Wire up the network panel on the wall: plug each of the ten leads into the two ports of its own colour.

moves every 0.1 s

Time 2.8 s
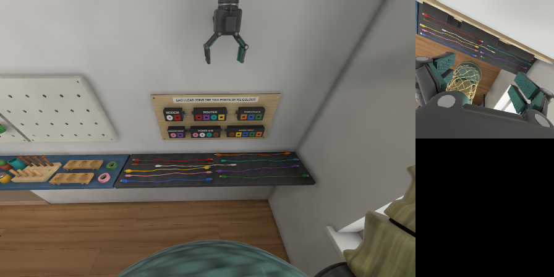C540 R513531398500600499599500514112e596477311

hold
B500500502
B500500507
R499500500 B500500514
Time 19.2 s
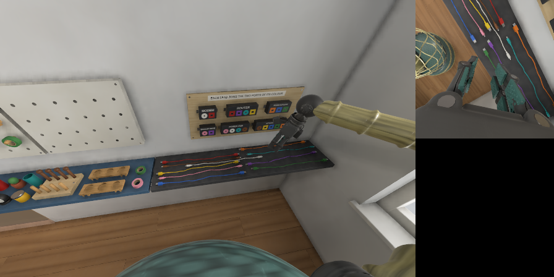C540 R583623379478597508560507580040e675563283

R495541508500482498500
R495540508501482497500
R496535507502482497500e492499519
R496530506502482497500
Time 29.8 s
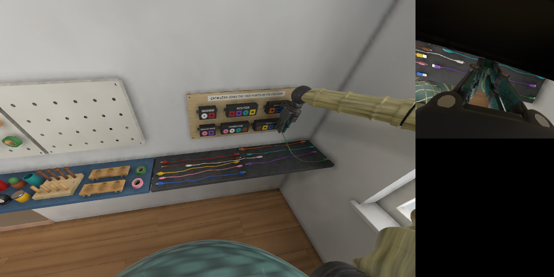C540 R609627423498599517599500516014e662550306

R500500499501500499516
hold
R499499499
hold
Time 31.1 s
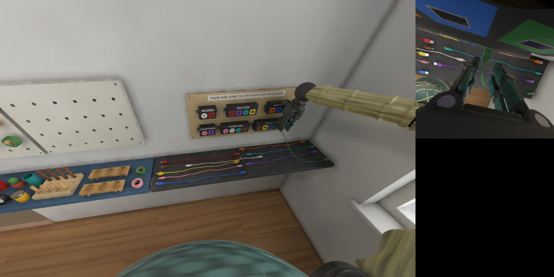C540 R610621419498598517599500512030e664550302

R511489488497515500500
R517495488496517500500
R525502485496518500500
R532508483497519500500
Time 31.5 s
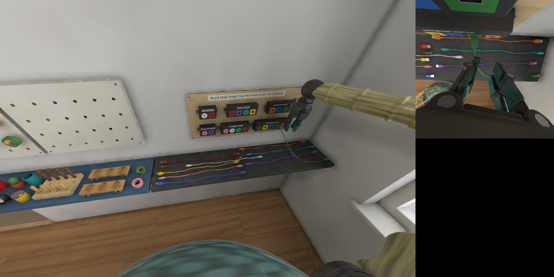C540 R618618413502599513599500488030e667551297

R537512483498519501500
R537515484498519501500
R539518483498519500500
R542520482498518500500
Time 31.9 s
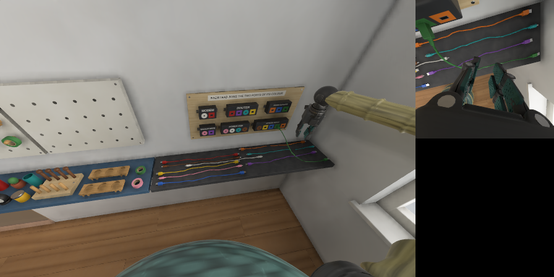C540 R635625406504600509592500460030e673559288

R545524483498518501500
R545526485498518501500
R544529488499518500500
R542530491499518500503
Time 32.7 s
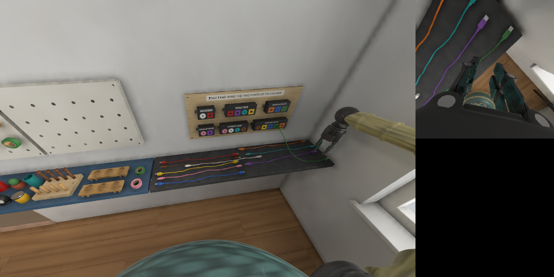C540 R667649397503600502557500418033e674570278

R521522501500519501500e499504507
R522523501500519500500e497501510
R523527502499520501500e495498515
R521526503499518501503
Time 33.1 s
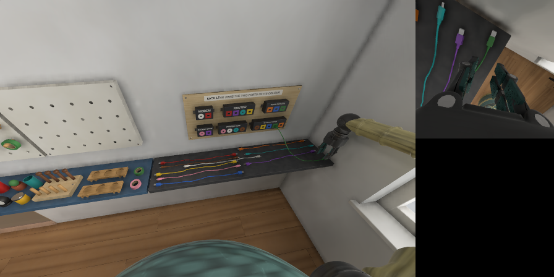C540 R674660398502600501534500406037e670571281

R515520503500514500500
R509513501500510500500
R503505500
hold
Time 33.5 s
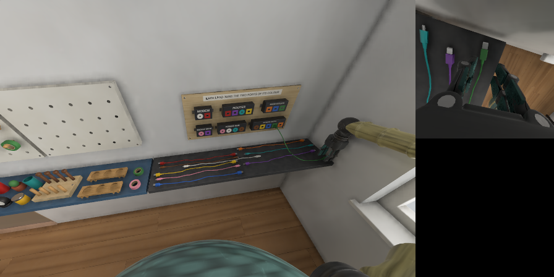C540 R679668399500600500516500401040e667570284

hold
R497499498500500500500
hold
hold
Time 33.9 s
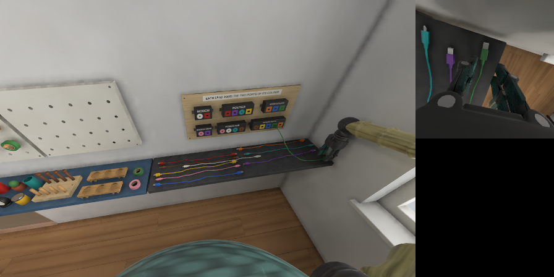C540 R679668399500600500516500401040e667570284

hold
R498500498
R497501497
hold
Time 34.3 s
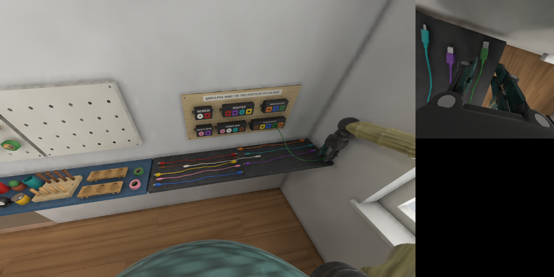C540 R679668399501600500516500401040e667570284

R498501497
hold
hold
R499504501500497500493
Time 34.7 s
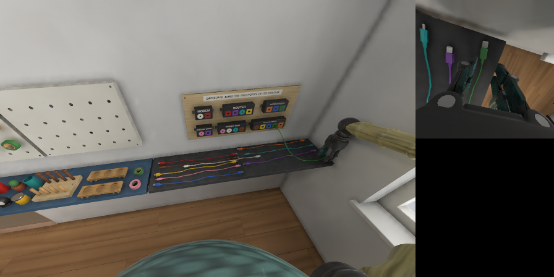C540 R679668399500600500516500401040e668570283

R501508503500495500484
R502513503500494500500
R501515503500493500500
R500516501
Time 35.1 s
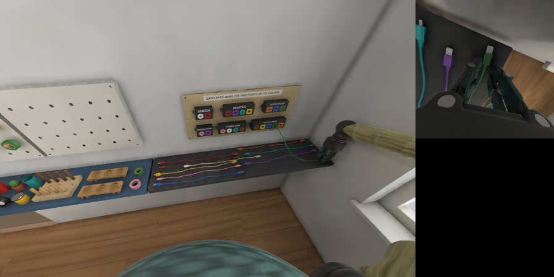C540 R681673401501600500525500403024e667569287

R499514500
R498508498
hold
hold
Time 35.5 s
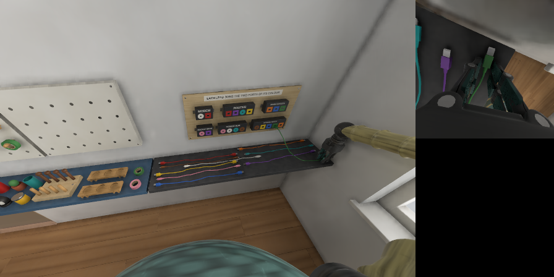C540 R681675401501600500525500403024e666569290

R498504499
hold
R498504499500500500476
hold
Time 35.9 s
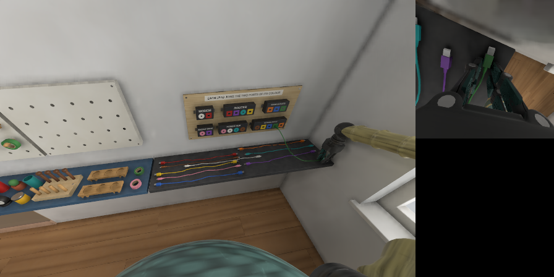C540 R682675402501600500526499403015e667569291

hold
hold
hold
hold
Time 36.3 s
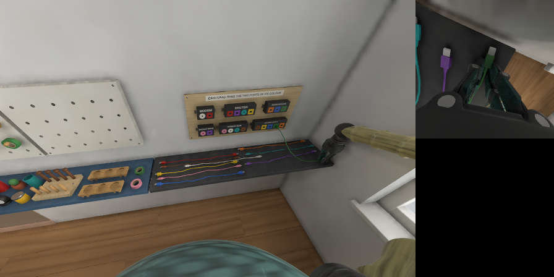C540 R684675402501600500526500403014e669569291

R500493498
R499483498
R497473498500497500500
R493469498500494500500
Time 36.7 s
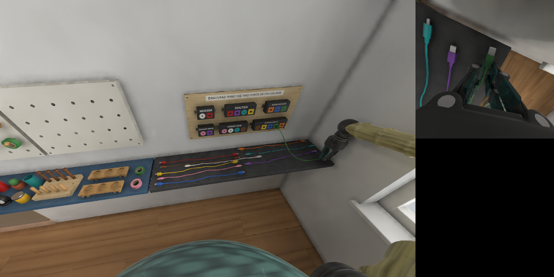C540 R683667401501600500528500404014e670569288

R485465497500489500500
R479463495499484500500
R475462494499482500500e503502491
R472461495499482500500e503505492
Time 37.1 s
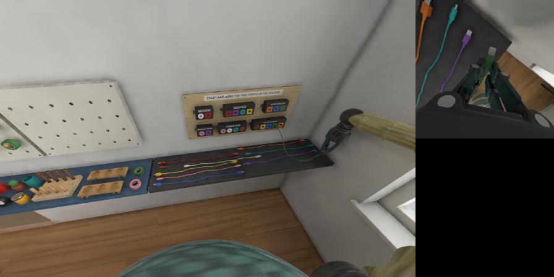C540 R673652399500600501550500413014e669569281

R470460494499481500500e502502494
R469462494499481500500
R466462494500481500500
R465463493499481500500
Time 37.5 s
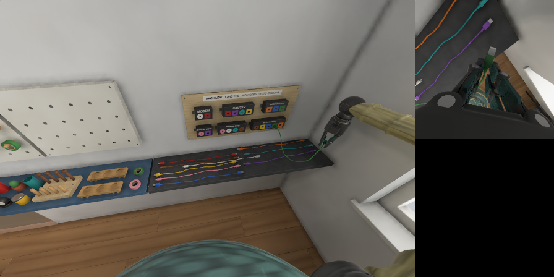C540 R659636397501600501572500430014e670570276

R463464492499481500500
R461464492499481500500
R460466493499481500500
R459466495499481500500
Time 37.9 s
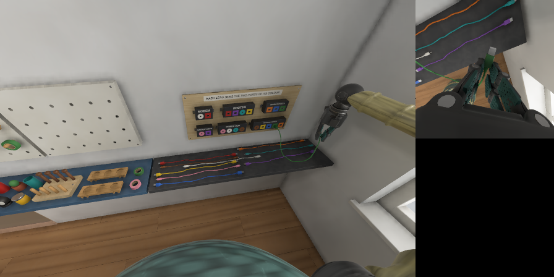C540 R644620394501600501588499453014e671568276

R461469497499482500500
R463470500499482501500
R463471505499481501500
R463471509500481501500
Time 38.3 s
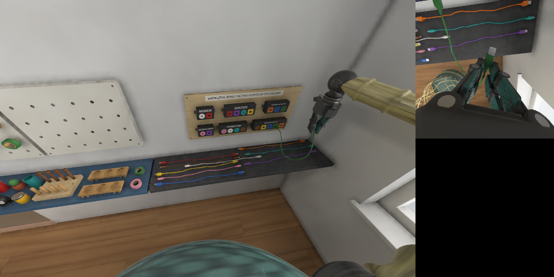C540 R630606395501600500598499480014e671560282

R464472514500481501500e490481519
R466475518500482501500
R470480521500482500500
R473482523500483500500
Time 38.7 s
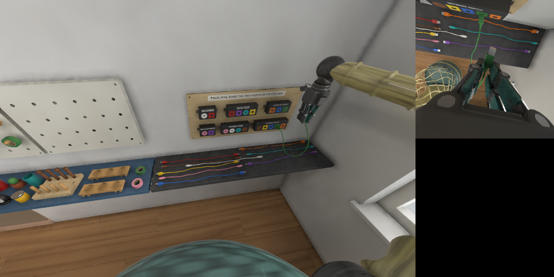C540 R618594403501600500600499508014e669548293

R481489524500488501500
R489496525501494501500
R493500524
R493500520e489494517
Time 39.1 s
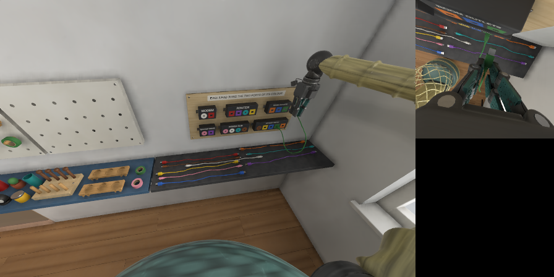C540 R613593413500600500599500516014e661540302

R494499511
R497499503
hold
hold
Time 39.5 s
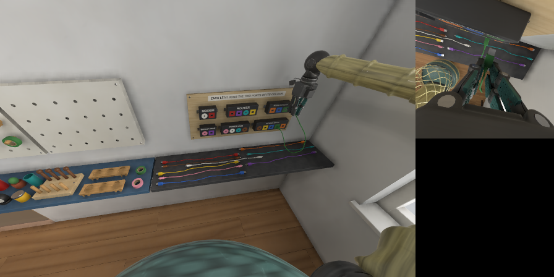C540 R612593416500600501599500516014e660540305

R501500500
hold
R499499499
hold
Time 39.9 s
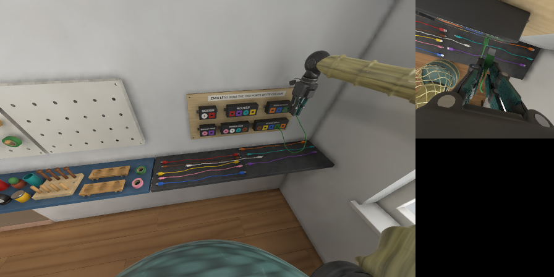C540 R613593415500600501599500516014e660540305

hold
hold
R499499500
R500498501
hold
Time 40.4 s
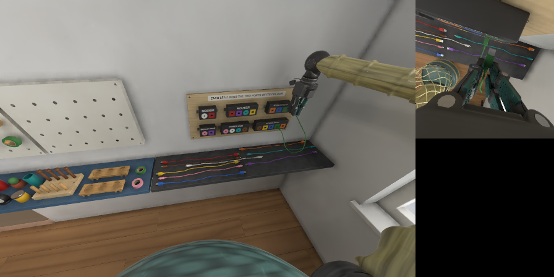C540 R613593416500600501599500515014e660540305

hold
hold
R498504505499499500500
R497509510
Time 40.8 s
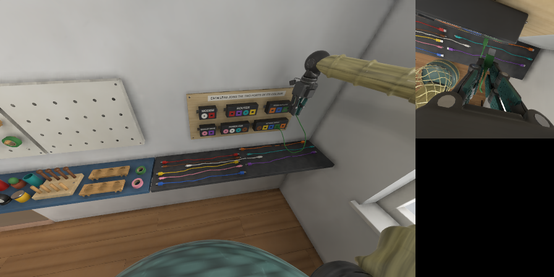C540 R613593417500600500599500516014e659540306

R497512511499500499500
R497510508
R498503506
R499499505
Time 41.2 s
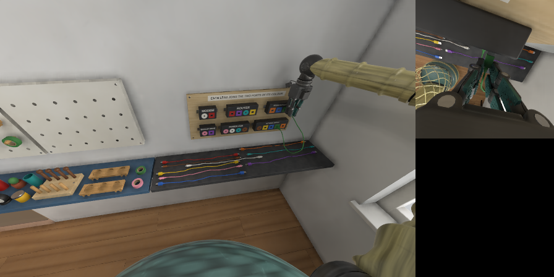C540 R612597420501600499599500516014e657539309

R499498504
hold
R499499502501500500500
hold
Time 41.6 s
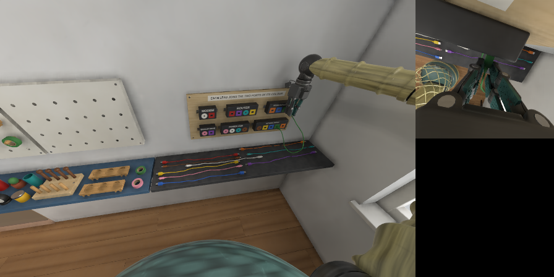C540 R612597421501600499599500516014e656539310

hold
R498498505
R497498509
R497497511
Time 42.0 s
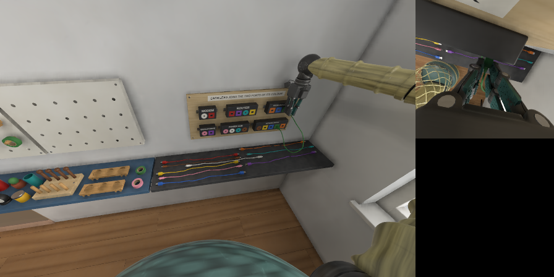C540 R611597423500600498599500516014e655538312

R497498512
R497500510
R497502509
R498501509
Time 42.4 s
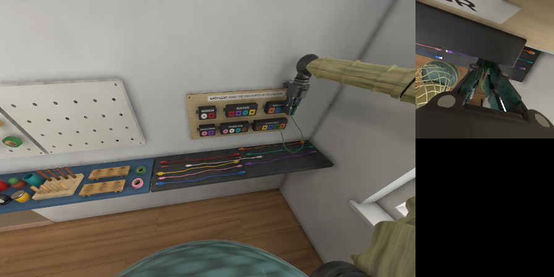C539 R611597424501600497599500516014e653537314

R498500509
hold
hold
R498500504e505506496
R498500499
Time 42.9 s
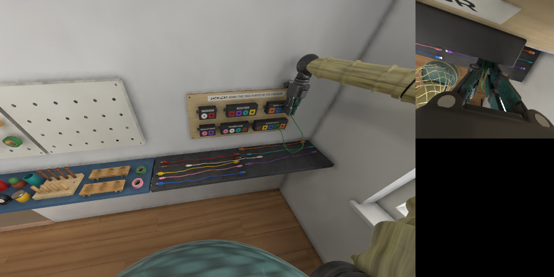C540 R611597423501600497599499516014e654538313

R498500498
R498499498
R498499498
R498499498
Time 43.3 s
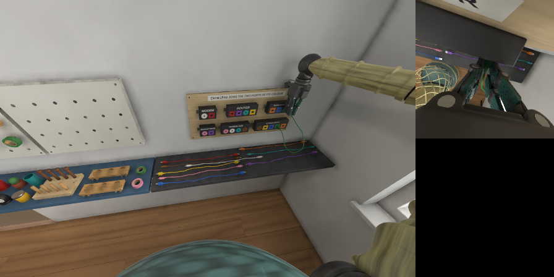C540 R611597422501600499599500516014e655539311

R499499499
R499499502
R499499505
R499499503
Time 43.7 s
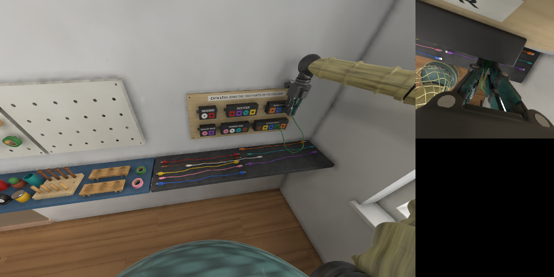C540 R612597423500600499599500517014e655539312

R499499500501500500516
hold
R498500499
R499499498
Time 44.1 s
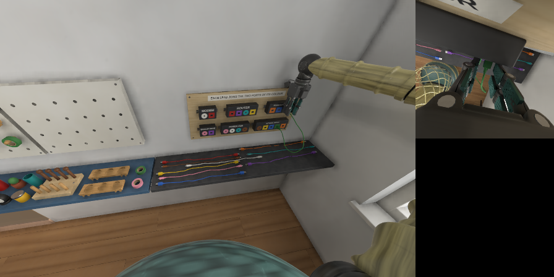C540 R611597423500600499599500517030e655539311

hold
hold
hold
hold
hold
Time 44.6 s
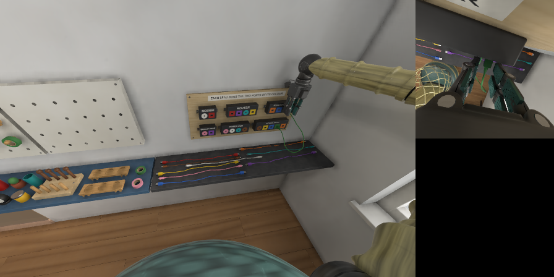C540 R612597422500600499599500517030e655539311

R499489496
R497480493500501500500
R489476488501506500500
R480478484502512500500
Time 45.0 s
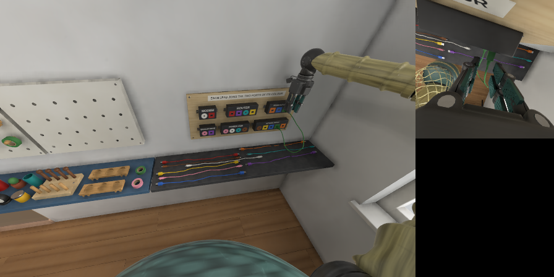C540 R610591420500600500599500513030e656536309

R470485480502516500500e504496491
R464494478503518500500e503497493
R462506481502519500500e500496497
R462515484502519500500e497496502
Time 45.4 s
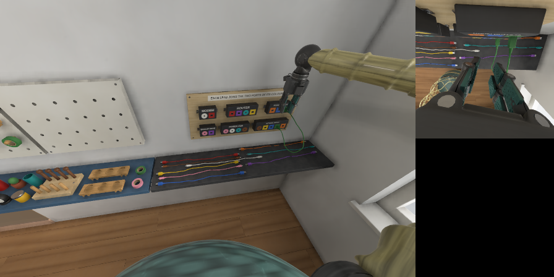C540 R596588411501600504599499487030e657534306

R463522487501519500500e495498507
R465526488501519500500
R463532488501519500500
R461535488501519500500
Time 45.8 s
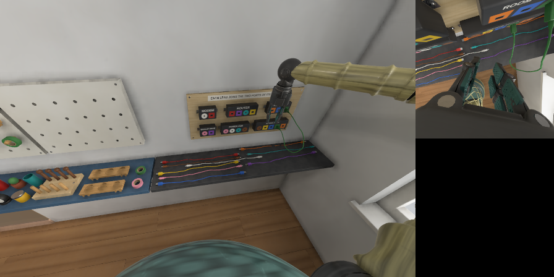C540 R580599405504600506591499459030e654533309

R462538489501518500500e487499518
R464541490501517501500e486502520
R466544491501516501500e484502522
R467544492501515500503e482502524
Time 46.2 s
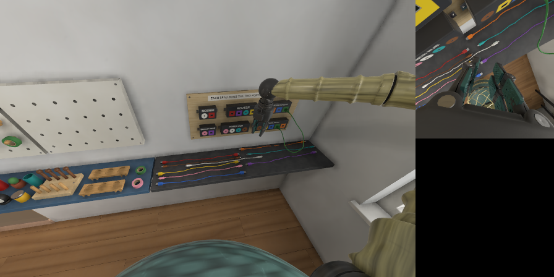C540 R565617401506600506578499437030e647532318

R470543493501517500500
R474540494501518500504
R476539494501519500500e478503524
R476541495501520499500e477506526
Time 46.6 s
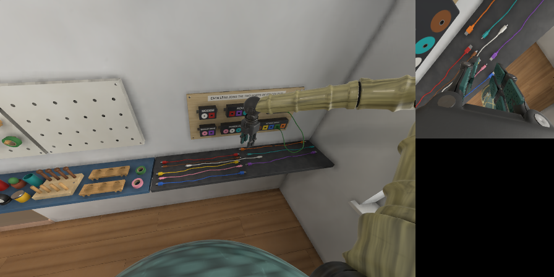C540 R553635398509599505558499419035e638532329

R476543496501520499500e474508528
R476543496501519499505e472509528
R476545496501519499500e472513528
R477545496501518500500e472515527
